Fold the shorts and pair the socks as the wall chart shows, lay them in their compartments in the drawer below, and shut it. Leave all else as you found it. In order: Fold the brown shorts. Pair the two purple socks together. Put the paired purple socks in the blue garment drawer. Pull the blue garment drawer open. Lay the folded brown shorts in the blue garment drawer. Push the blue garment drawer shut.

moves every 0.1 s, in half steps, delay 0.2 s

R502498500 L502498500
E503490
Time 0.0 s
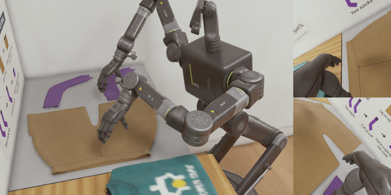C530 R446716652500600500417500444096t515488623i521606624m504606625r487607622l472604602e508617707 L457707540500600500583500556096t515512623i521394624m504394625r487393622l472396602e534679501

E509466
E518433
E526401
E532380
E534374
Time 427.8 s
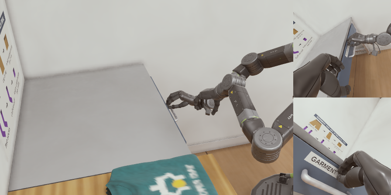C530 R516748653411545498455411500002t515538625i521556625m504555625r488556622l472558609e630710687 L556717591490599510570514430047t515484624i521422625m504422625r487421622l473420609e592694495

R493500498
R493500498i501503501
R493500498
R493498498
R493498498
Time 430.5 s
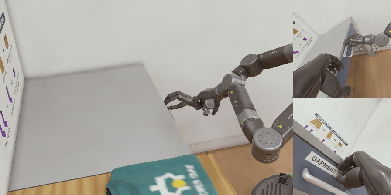C530 R515748653411546499454411499011t515536625i522567628m504558625r488558622l472560609e630710687 L556717591490599510570514430053t515487624i521419625m504419625r487419622l473416609e592694495

R530496510499500498500t500498500m500503500r500503500l500503500 Lt500503500i500497500m500497500r500498500l500498500
R530496510499502496500t500495500i500500499m500505500r500505500l500505500 Lt500503500i500497500m500497500r500497500l500498500
R530494510501502496500t500497500i500501500m500503500r500503500l500503500 Ll500498500
R530494512500502494500t500493500i500507500m500507500r500507500l501507500 Lt500503500i500497500m500497500r500497500
R531492514500502494500t500498500i500502500m500502500r500502500l501502500 Lt500503500r500497500l500498500
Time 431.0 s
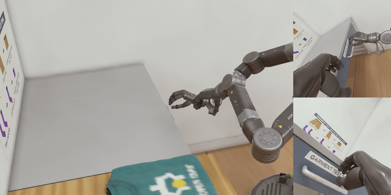C530 R522748655412548500452412500015t515532625i521562625m504562625r488563622l472565609e634710694 L556717591490599510570514430061t515491624i521415625m504415625r487415622l473413609e592694495

R531490514500502492500t500493500i500506500m500506500r500506500l500506500e515482531 Lt500504500i500496500m500496500r500496500l500497499
R533488513500502492500t500498500i500501500m500501500r500501500l500501500
R533486513500502492500t500493500i500507500m500506500r500506500l500506500 Lt500504500i500496500m500496500r500496500l500496499
R533488513500502492500t500499500i500501500m500501500r500501500l500501500
R531484514500502494500t500494500i500506500m500506500r500506500l500506500 Lt500505500i500496500m500496500r500496500l500496499
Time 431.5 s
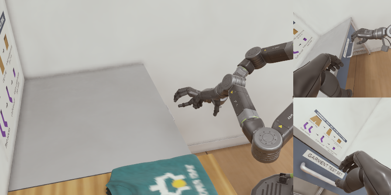C530 R531746658416554502446416500027t515526625i521568625m504568625r488568622l472570609e640706703 L556717591490599510570514430069t515495624i521411625m504411625r487410622l473409608e592694495

R531484514500500494500t500499500i500501500m500502500r500501500l500502500 Lt500503500
R532484516498500492500t500493500i500507500m500507500r500507500l500507500 Lt500505500i500496500m500495500r500496500l499496498
R531484514498502492500t500499500i500501500m500501500r500501500l500501500 Lt500503500m500497500
R529484515500502494500t500494500i500506500m500506500r500506500l500506500e515478523 Lt500504500i500496500m500496500r501496500l500497499
R527482515500502494500t500499500i500501500m500501500r500501500l500501500 Ll500499500
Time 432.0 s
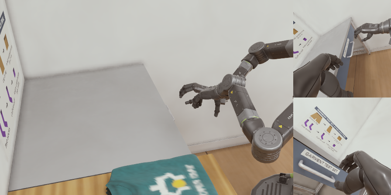C530 R539743662420560503440420502040t515519625i521575626m504575625r488575622l472577609e646702710 L556717591490599510570514430081t515501624i521405625m504405625r487405622l472404606e592694495

R525484514500502494500t501493500i500507500m500506500r500507500l500506500 Lt500503500i500496500m500496500r500496500l500498499
R525484514500502494500t501498500i500501500m500501500r500501500l500501500 Lt500503500l500498499
R523484514500502494500t500493500i500506500m500506500r500506500l501504500 Li500498500m500497500r500497500l500497499
R522484512t500498500i500501500m500502500r500501500l500501500 Lt500503500i500498500m500497500r500497500l499496498
R520486511499500496500t500493500i500507500m500507500r500507499l500507500
